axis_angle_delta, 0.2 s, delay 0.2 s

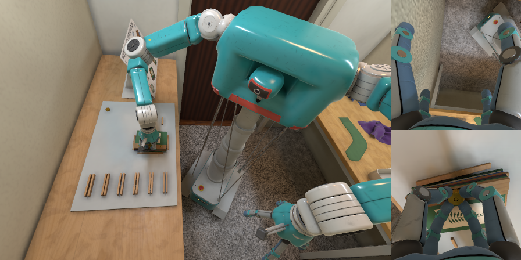R 374 -335 51, 0 0 -100, -43 -90 0, 16, tips 0 -15 122, 16 0 122, 0 14 122, -14 0 122. L 518 180 298, 0 0 -100, 0 -100 0, 126, tips 0 73 123, 73 0 123, 0 -73 123, -73 0 123. Base. Camera 714 -18 793, -57 -20 -79, -48 87 13

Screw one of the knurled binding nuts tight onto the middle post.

right position: 0.0 0.0 0.0; rotation: -0.30 0.07 -0.95 0.4; gripper: 2.4; thumb: 0.0 -0.4 0.0; index: 0.5 0.0 0.0; middle: 0.0 0.3 0.1; ring: -0.5 0.0 0.0
left position: 0.0 0.0 0.0
base: 0.0 0.0 0.0
